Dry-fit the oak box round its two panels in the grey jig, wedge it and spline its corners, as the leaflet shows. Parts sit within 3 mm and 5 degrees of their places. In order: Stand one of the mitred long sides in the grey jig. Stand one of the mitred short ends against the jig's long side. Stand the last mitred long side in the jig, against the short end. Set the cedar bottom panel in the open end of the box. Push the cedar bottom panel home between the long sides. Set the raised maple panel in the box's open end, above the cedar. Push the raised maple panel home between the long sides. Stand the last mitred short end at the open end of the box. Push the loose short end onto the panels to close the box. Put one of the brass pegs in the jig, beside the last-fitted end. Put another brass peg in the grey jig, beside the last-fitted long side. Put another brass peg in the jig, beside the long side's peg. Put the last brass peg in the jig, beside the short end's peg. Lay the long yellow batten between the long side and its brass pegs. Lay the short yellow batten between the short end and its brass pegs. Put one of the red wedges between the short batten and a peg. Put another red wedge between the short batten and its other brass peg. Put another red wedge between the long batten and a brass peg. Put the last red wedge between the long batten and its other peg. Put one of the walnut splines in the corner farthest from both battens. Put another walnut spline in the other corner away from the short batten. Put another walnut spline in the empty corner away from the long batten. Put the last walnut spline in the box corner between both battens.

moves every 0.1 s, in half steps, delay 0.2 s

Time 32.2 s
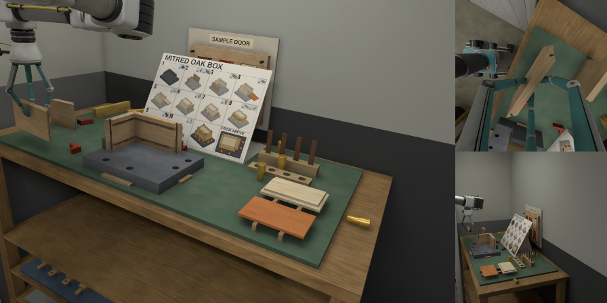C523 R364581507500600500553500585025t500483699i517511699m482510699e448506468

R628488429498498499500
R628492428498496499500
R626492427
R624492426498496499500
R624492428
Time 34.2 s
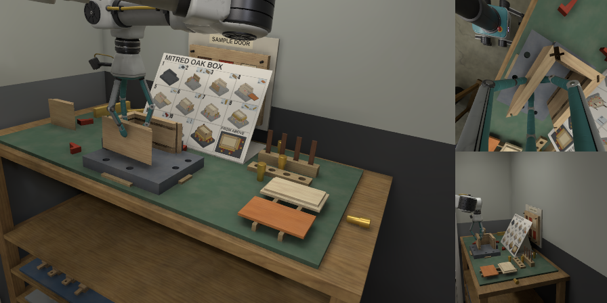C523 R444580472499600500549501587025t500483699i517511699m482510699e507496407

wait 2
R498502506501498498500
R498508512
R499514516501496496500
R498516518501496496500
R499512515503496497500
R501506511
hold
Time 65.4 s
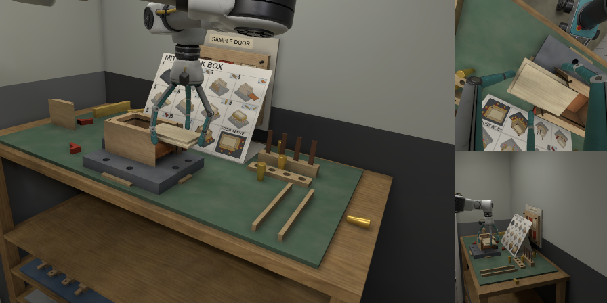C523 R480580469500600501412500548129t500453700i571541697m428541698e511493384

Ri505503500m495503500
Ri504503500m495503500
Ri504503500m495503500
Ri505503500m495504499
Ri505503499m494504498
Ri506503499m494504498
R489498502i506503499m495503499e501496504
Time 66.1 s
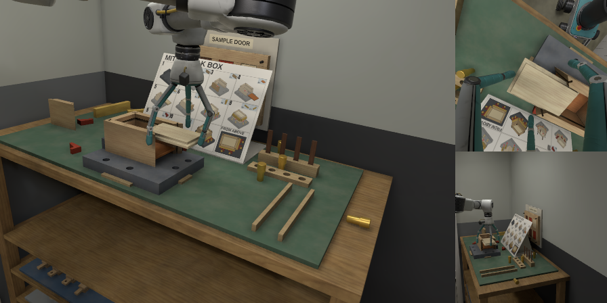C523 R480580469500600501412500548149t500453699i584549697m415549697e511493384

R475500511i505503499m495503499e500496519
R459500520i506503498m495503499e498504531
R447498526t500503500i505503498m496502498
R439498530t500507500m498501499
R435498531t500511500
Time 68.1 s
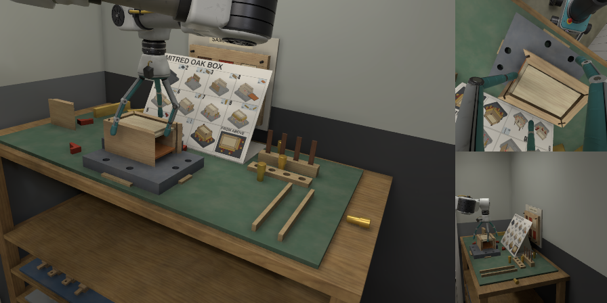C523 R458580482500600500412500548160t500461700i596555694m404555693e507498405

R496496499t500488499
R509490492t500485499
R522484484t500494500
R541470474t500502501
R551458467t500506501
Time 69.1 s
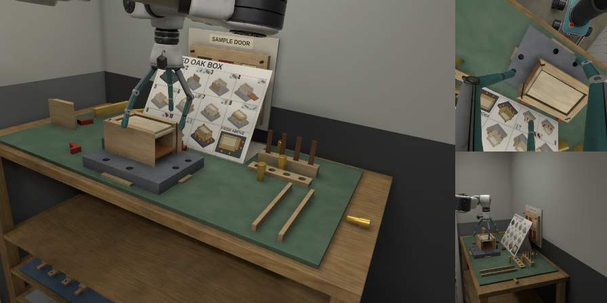C523 R467571476500600501412499548166t500453699i596555694m404555693e510494395

hold
hold
R477496513500508500500t500503500i486492506m515492506
R454496531500518500500t500508500i481489506m520489506
R425496553500532500500t500512500i481489504m519489504e480514582
R403496568500542500500t500512500i488493501m512493501e470516606
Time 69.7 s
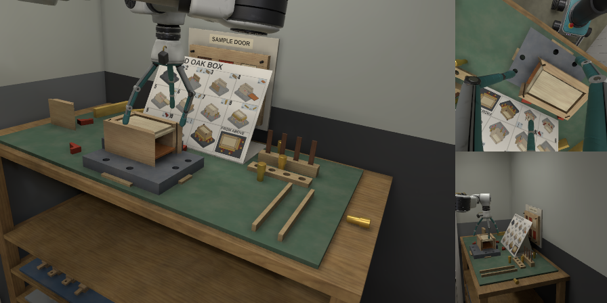C523 R467570476500600501413500549159t500454699i592553695m408553695e510493395

R389494578500548500500t500505500i490494500m511494500e462518618
R381494582500550500500t500505500i490494500m510494500e451520625
R379494583500550500500i490494500m510494500
R378494585500550500500i490494500m510494500
R378494585500552500500i490494500m510494500
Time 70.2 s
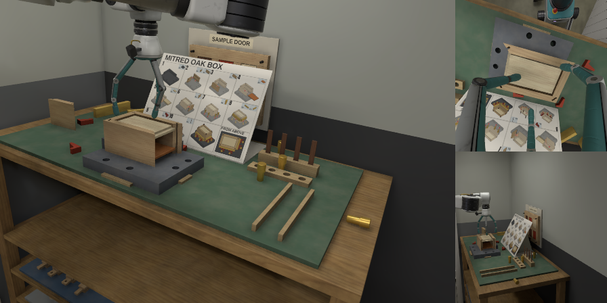C523 R449570490500600500429500570110t500468699i566538700m434538699e503497416

R378494585502552501500i490494500m510494500
R379494583502552501500i490494500m511494500
R379492583502552501500i490494500m511494500e408504604
R379492583502552501500i490494500m511494500
R379494583501552498500i490494500m510494500
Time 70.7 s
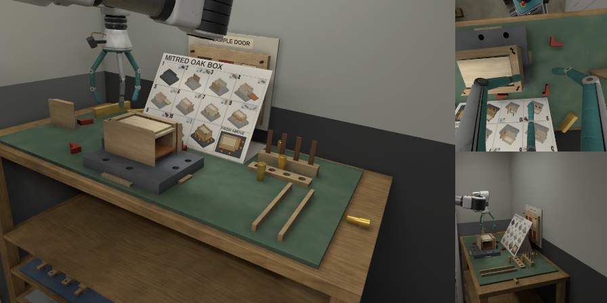C523 R423569509500600500462500592080t500471699i548527700m453527699e484501445

R379494583501552498500i489494500m510494500
R379494583503550499500i489494500m510494500
R378494585502550501500i489494500m510494500
R379494583502550501500t500505499i495498499m504497499
R379494583502552501500t500514497i486492496m514492496
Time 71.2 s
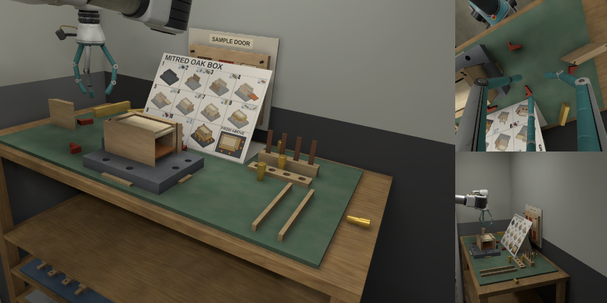C523 R401568525501600499494501600057t500471699i533519700m468519699e465501461

R381496584502552501500t500501500i498499500m502499500e358488551
R386510580503548499500t500493501
R398528571503544499500
R426548549503532499500t500497501
R457554528
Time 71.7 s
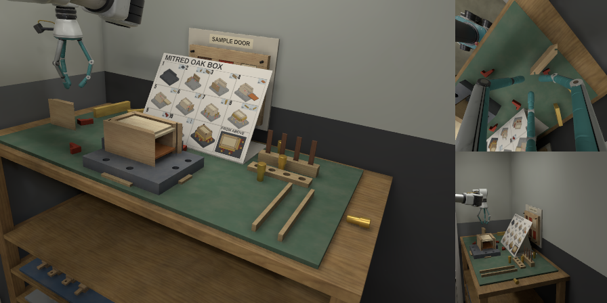C523 R375569544500600499532501595043t500472699i524514699m476514699e431500474

R482542511
hold
hold
hold
hold
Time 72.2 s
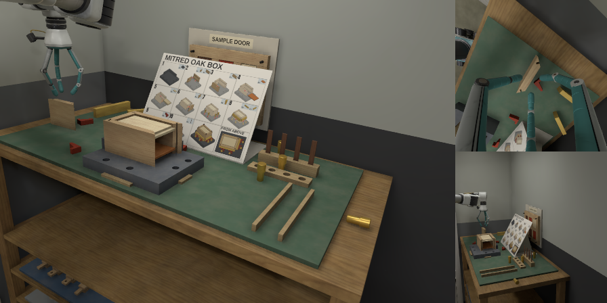C523 R368577549500600499542500591045t500471700i525515699m475514699e422503475

hold
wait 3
R497516497
R497532497
R495544496502502501500
R495542496
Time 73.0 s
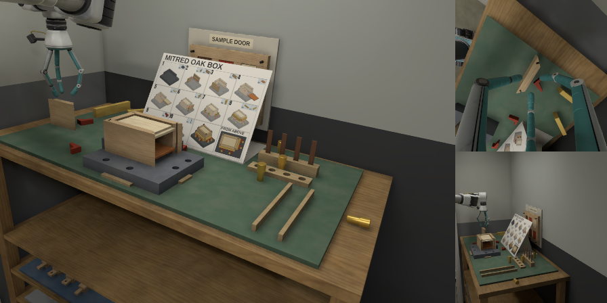C523 R368578549500600500542500591045t500471700i525515699m475514699e422504475

R495530496
R497516497
hold
hold
hold
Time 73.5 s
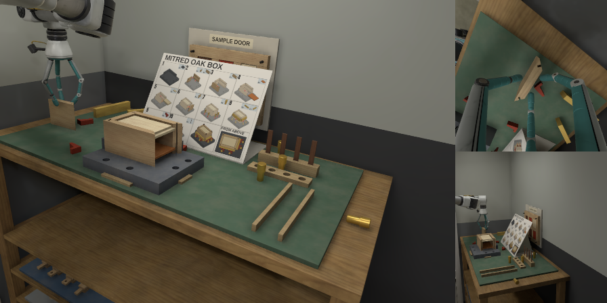C523 R368585549500600500543500590045t500471700i525515699m475514699e422508474

Rt500511500i492495500m508496500
hold
Rt500510500
Rt500505500
R499498497t500508499m501498500
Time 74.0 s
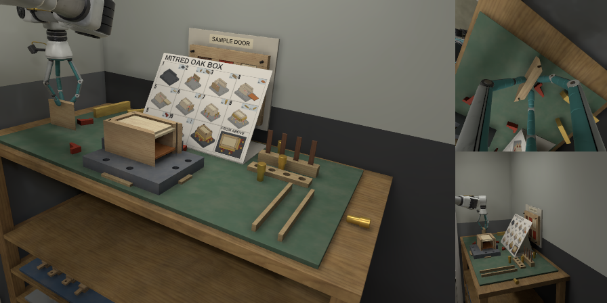C523 R367586549500600501543500590028t500480700i518511700m482511699e422508474

Rt500510498i498498500
Rt500511497i498496500m501495501
Rt500511496i497494499m502493500
Ri497491498m503491499
Rt500510495i497489497m503489497
hold
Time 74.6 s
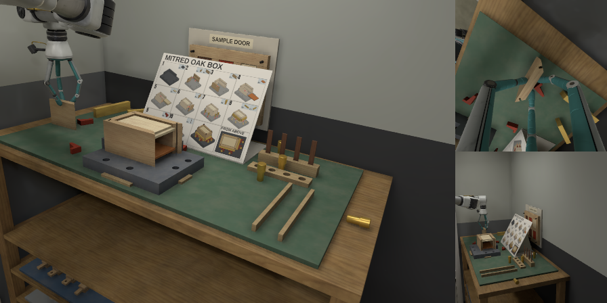C523 R368586549500600501543500590026t500485700i517512700m482512701e422508474

hold
hold
hold
R499470497
R499442496e508466507
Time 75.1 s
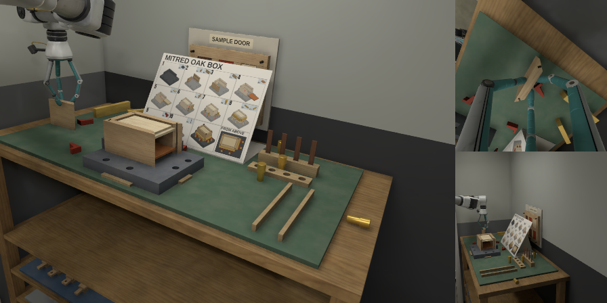C523 R368586549500600501543500590025t500483699i517510699m483510700e422508474

R505404491500496500500
R519384481500492500500
R547392461500480500500
R578414440498468499500
R600438424498458499500e636480468
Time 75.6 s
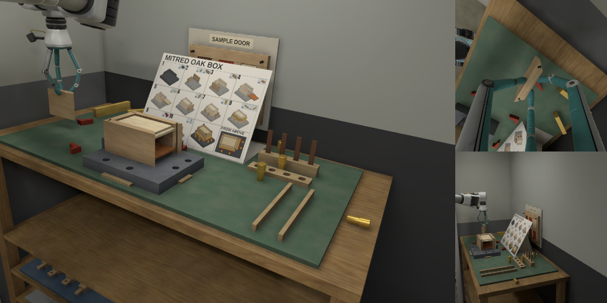C523 R369574548500600501541499591025t500483699i517510699m483510700e426502475

R611452415498454499500
R614458412498452499500
R615460410498452499500
R615460410498452499500
R615462410498452499500
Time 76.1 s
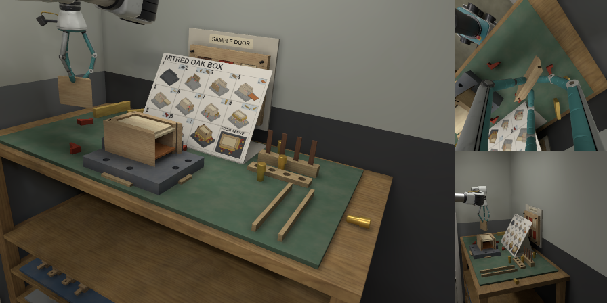C523 R388561535500600501515499599025t500483699i517510699m483510700e452498468

R615462410498452499500e616480419
R614462412498452499500
R614460412498452499500
R614462412498452499500
R614462412498452499500
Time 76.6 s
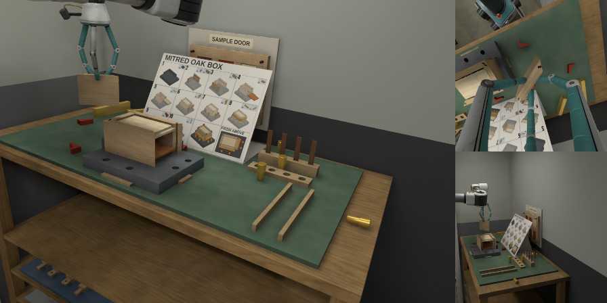C523 R412553517499600501482499598025t500483699i517510699m483510700e477495453

R615462410498452499500
R614460412498452499500
R614462412498452499500
R614462412498450499500
R615462410499450497500
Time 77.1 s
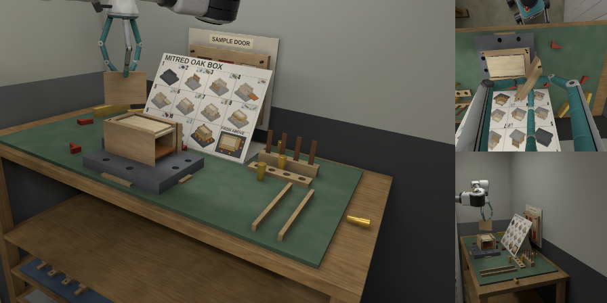C523 R436546500499600501450499587025t500483699i517510699m483510700e496492432

R615464410501450498500
R613474412500452500500
R604508419500456500500
R592546430498462499500
R564590450499472497500
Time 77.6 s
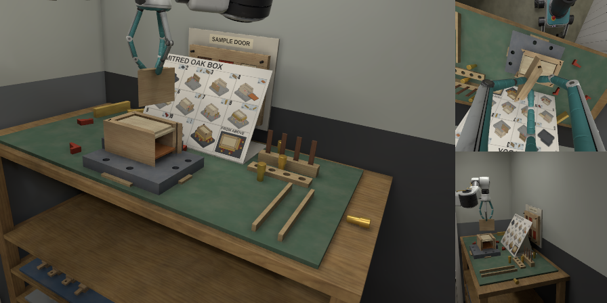C523 R460540482499600501424499565025t500483699i517510699m483510700e507489406

R536618470
R513634486
R502634494e502516482
R499616497e500518487
R499590497e500512494
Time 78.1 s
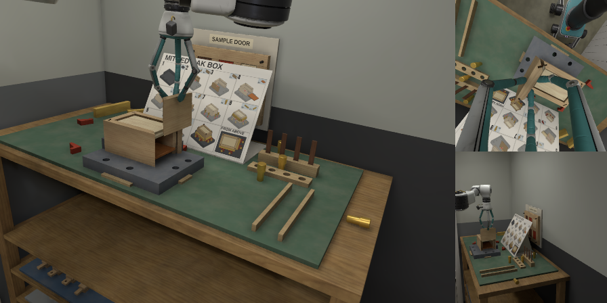C523 R473557473499600500413499550025t500483699i517510699m483510700e510491390

R497556497
hold
hold
hold
hold
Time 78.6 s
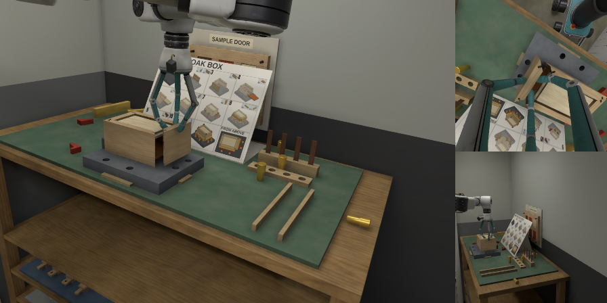C523 R473575473499600500413499550025t500483699i517510699m483510700e510493389

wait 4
R496504501501496503500
R495510502503494503500
R494514504505494504500
R495512502
R496506501503498503500
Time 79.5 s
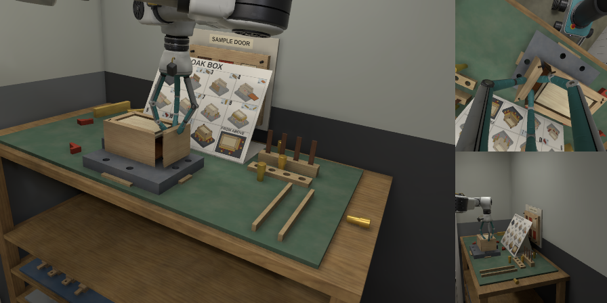C523 R472576473498600501412498548025t500483699i517510699m483510700e510493389

hold
hold
hold
R496498499t500502500i500501500m500501500
Rt500501500i500501500m500501500
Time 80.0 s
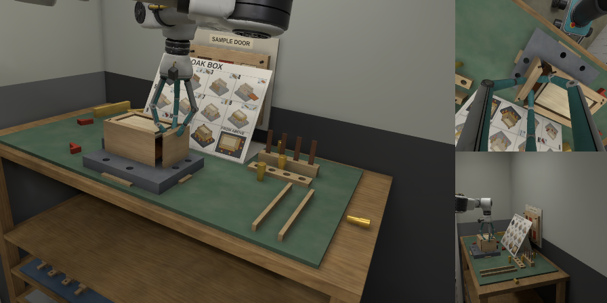C523 R472578474496600503412496547025t500483699i517510699m483510700e510494388

Rt500499500
Ri501499500m499499500
Rt500498500i502500500m498500500
Rt500498500i503500500m497500500
Rt500494500i505502500m495502500
Rt500493500i505503500m495503500
Rt500494500
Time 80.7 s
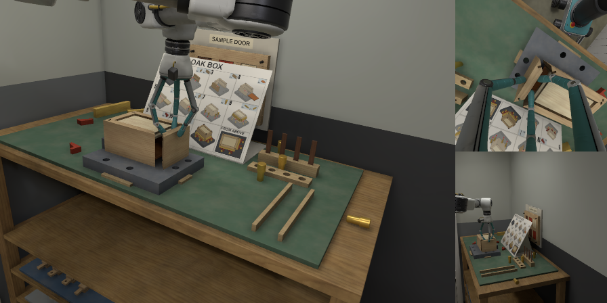C523 R472578474496600503412496547032t500479699i520511700m480511700e510494388

hold
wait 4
R498494499
R498482499
R496468501499500497500
R485464506498500495500
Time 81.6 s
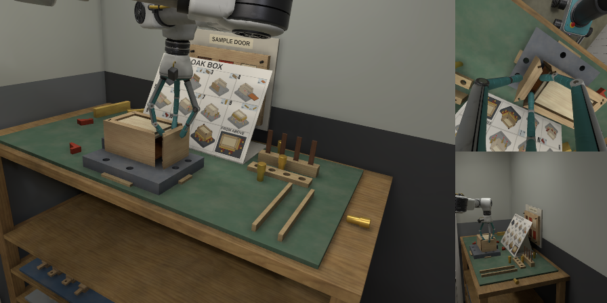C523 R472578474496600503412496547043t500472699i524514700m476514700e510494388

R477472511496500494500
R477482511496500494500
hold
hold
hold
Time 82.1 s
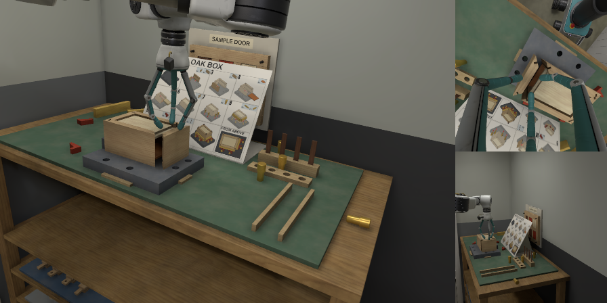C523 R470573475499600501412499547044t500472699i524514700m476514700e510494392

hold
hold
Rt500486500i515509501m485508501
Ri517510502m483510502
Ri517510501m483510501
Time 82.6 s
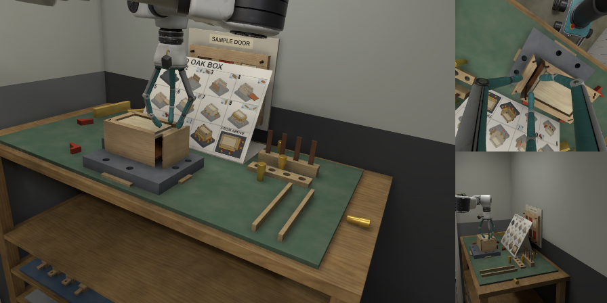C523 R469573476500600500412500547045t500471699i525515700m475515700e510494393

Ri518510500m483510500
Ri518510499m482510499
Ri518510498m482510498
Ri518510497m482510497
Ri514508497m485509497
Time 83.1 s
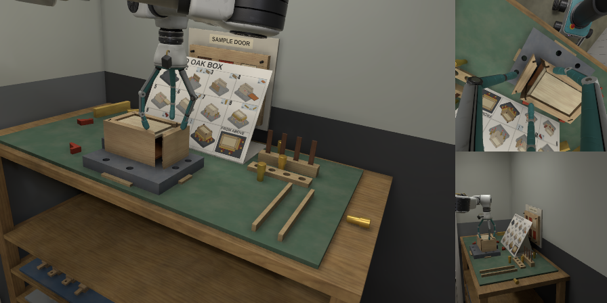C523 R469573476500600500412500547102t500458699i556533701m444532701e510494393

Ri510506498m489506498
Ri507504499m493505499
Ri505503500m494504500
Ri505503500m495503500
Ri505503500m494503499
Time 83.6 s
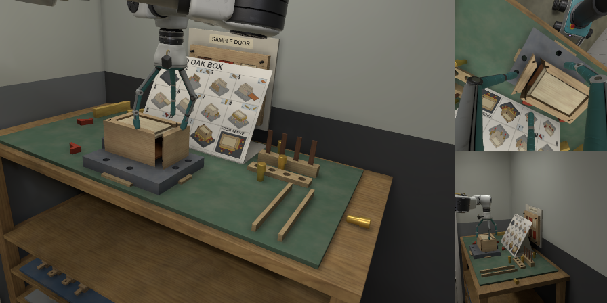C523 R469573476500600500412500547134t500458699i577544698m422545698e510494393

Ri505503500m494503499
R496510499i505503499m494503499
R496534499i506504499m494503499
R496564501i506504498m494503498
R496592501i506503498m494504498
R493602502i506503498m494504498
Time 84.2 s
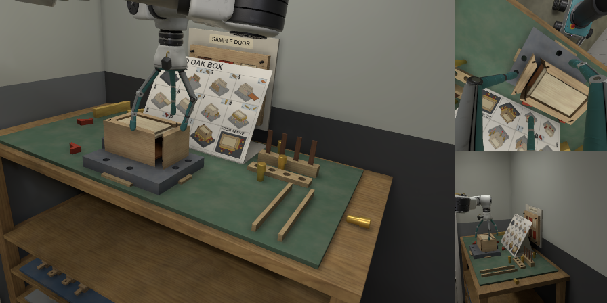C523 R469574476500600500412500547148t500458699i586550697m413550696e510495394

R491598501m495503498
R484574505i504503499m498501499
R478544507
R473518510
R470504513
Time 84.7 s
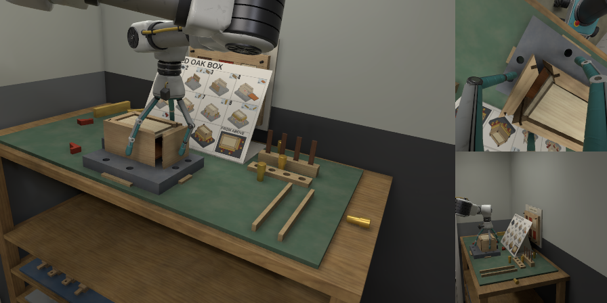C523 R468593476500600500412500547162t500458699i595555694m404555693e509501396

R473498512
R475498511t500501500
R480496508t500502500
R484498505
R488496504t500503501
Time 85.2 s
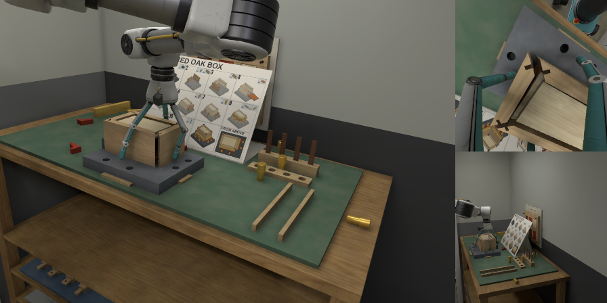C523 R463596479500600500412500547163t500457699i596556694m404555693e507504401

hold
hold
R496498499t500501499
Rt500500498
Rt500499498
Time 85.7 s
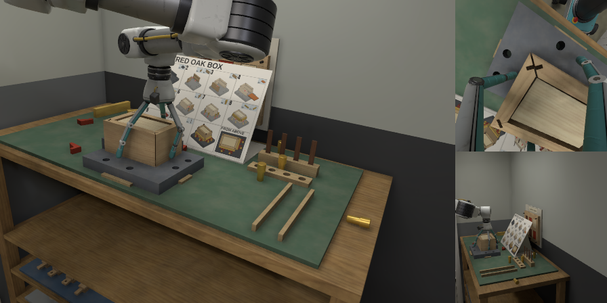C523 R462595480500600500412500547162t500459700i596556694m404555693e507504402

R499496497t500499498
R504488495t500499500
R512476489t500500501
R519450487
R522424484
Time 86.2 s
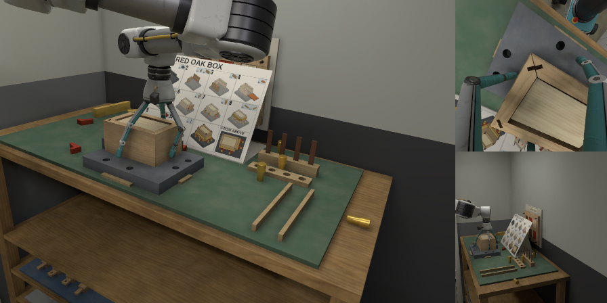C523 R462595480500600500412500547163t500457698i596556694m404555693e507504402

R525400483e514452465
R527390482
R544402483
R561426483
R581458485
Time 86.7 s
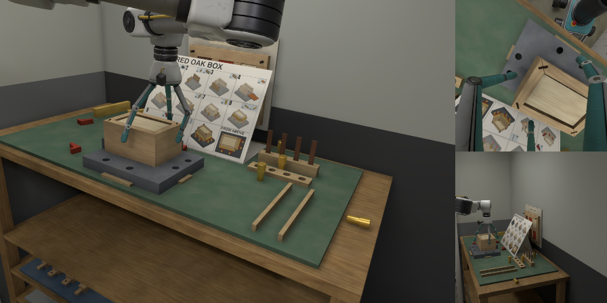C523 R467581477500600501412500547163t500458699i596556694m404555693e509497396

R593484487
R586498489
R569504490
R542504493
hold
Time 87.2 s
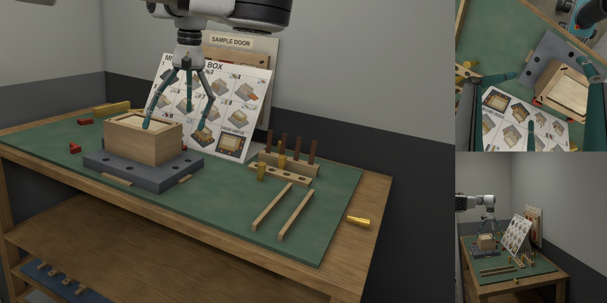C523 R482572475499600500412499547163t500458699i596556694m404555693e511492387

hold
R499498497
hold
hold
R516504495502500501500t500505501i483489506m517490506
R538510494503500503500t500511501i478487506m522487506
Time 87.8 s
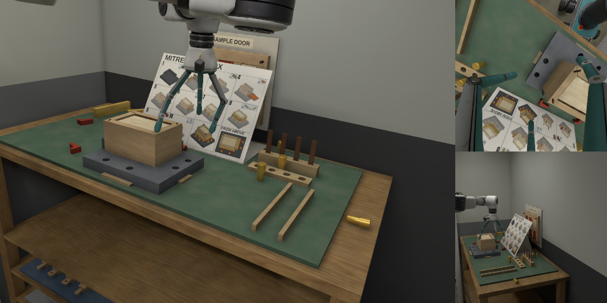C523 R488573474500600500412500547163t500458699i596556694m404555693e511492385

R569520490504502506500t500512500i482489504m519489504
R591526487506502508500t500511500i489493501m513493501
R609532484505502510500t500506500i490494500m511494500
R618534483507502511500t500504500i490495500m511494500
R622536484507502511500t500501500i490495500m511494500
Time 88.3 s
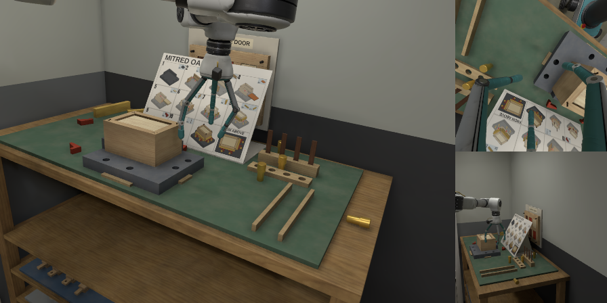C523 R499577473496600502412495547113t500473700i571540700m431540699e511491381

R620536484507502511500i490494500m511493500
R616534482508502509500i490494500m511493500
R609530484508502509500i490494500m511494500
R591526487506502506500i490494500m511494500
R569518490i490494500m511494500
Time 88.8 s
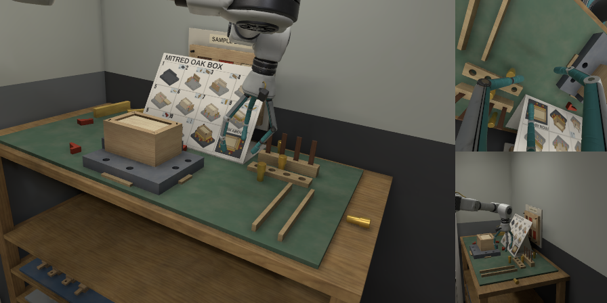C523 R523585470488599507413486548084t500475700i554531700m449529699e511490378

R540510495501500503500i490494500m511494500
Ri490494500m510494500
Ri490494500m510494500
Ri489494500m510494500
Ri489494500m510494500
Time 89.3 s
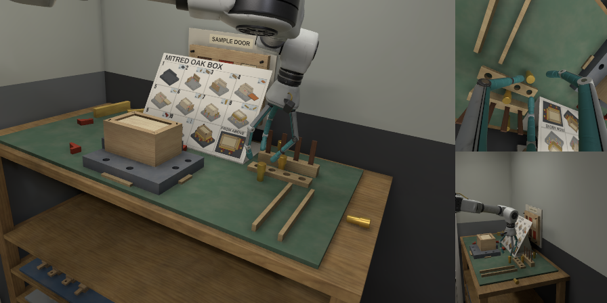C523 R534588469484598508414482548059t500475700i537521700m466520699e511492380

Ri489494500m504498500
Ri495497500m504498500
Rt500501500m501499500
Rt500500499i498499500m502499500
Rt500500499
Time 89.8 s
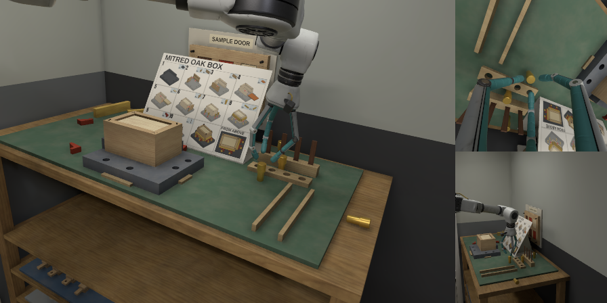C523 R534588469484598508414482548039t500475700i523513700m477513699e511492380

Rt500499500
Rt500500501
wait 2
R496516499
R494532498503502499500
R494546500
R494544500
R494530500500502500500
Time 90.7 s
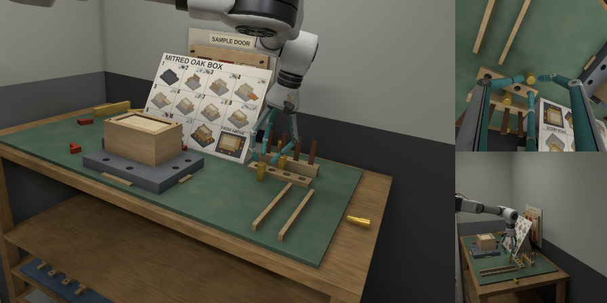C523 R534590469485598509414482548037t500475700i521512700m478513699e511492380

R494516500
hold
hold
hold
Rt500509500i492495500m508495501
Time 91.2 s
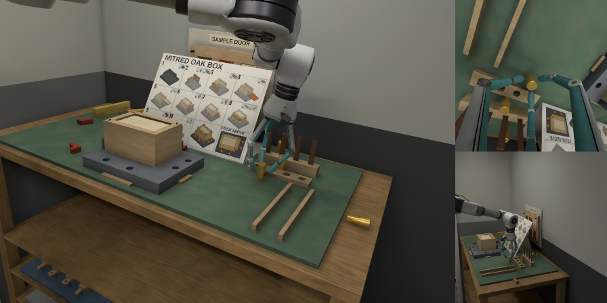C523 R534597470485598509415482549037t500475700i521512700m478513699e511494382

hold
Rm506496500
Rt500503499
Rt500504499i496498499m504498499
Rt500505499i494497499m505497498
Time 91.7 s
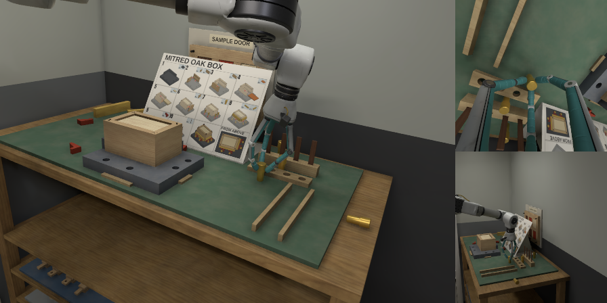C523 R534597470485598509415482549022t500483700i515509700m485509700e511494382

Rt500506498i493496498m507496497
Rt500506498i492495497m508495496
Rt500506498i492494496m509495496
Ri491493495m510495496
hold
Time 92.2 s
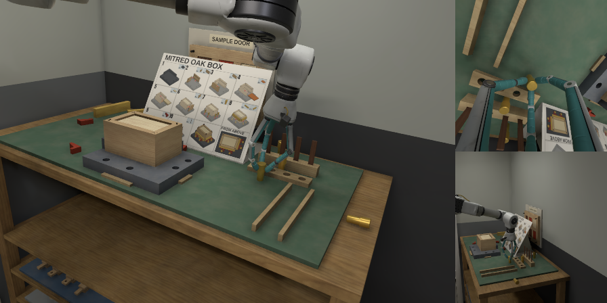C523 R534597470485598509415482549020t500484699i514509700m485508699e511494382

hold
hold
R481480500
R461466504
R425458508
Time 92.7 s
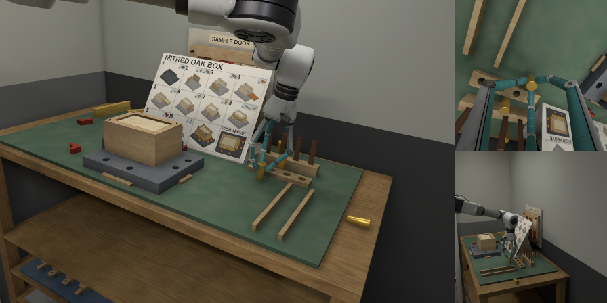C523 R533597470485598509415482549019t500484700i514508699m486508699e511494382

R394458513
R373460514500498500500
R363462517
R361462516
R361464516
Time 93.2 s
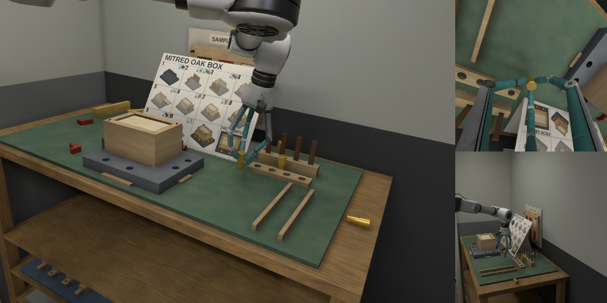C523 R516590472485598509415483549019t500484700i514508699m486508699e511492378

R361464516
R368470516e502502520
R394492513e500504523
R428514507
R461520502
